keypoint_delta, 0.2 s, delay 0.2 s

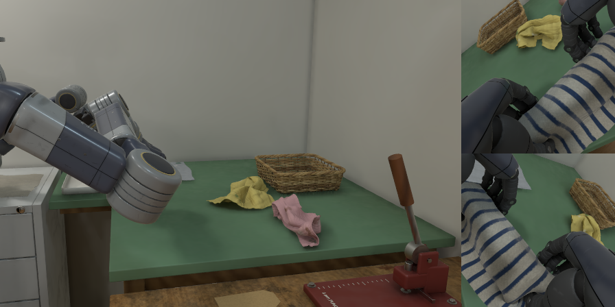R -212 310 1031, -5 100 8, 56 -4 83, 26, tips 15 28 124, 21 72 126, 4 66 124, -12 63 122, -28 65 109. L -288 311 1140, 5 100 -7, -96 3 -28, 35, tips 17 -24 124, 21 -76 125, 4 -71 125, -13 -68 122, -28 -70 109. Base. Camera 385, 0 21 98, 100 -2 0

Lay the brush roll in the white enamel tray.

R467489557507500515494501487t501514496i500488497m500498499r500501500l500500500 L478488564512500506486501491t499486497i500512498m500503499r500500500l500500500
